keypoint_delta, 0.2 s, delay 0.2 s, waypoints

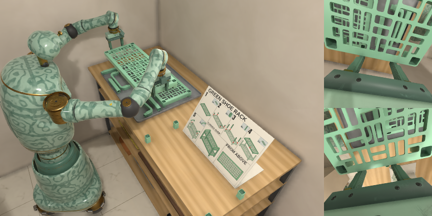R -16 827 1023, 3 100 0, 84 -2 54, 70. L -312 825 1489, 2 100 2, -84 3 -54, 70. Base. Camera 1825, -1 68 73, 100 1 0

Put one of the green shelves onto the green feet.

R486477490494498501495502501 L495477478503498497494501494 B500500500
